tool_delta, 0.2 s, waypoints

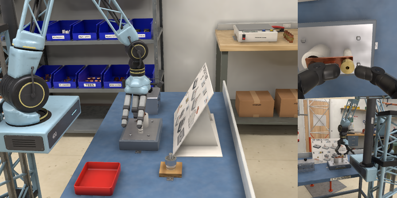R -63 593 1363, 0 100 0, -21 0 -98, 23, tips 0 -24 158, 30 125 157, 0 22 160, -30 125 157. Camera 1520, -1 36 93, 100 4 0

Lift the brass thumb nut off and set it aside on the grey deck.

R500500501500500547501t500500500i500500500m500500500r500500500
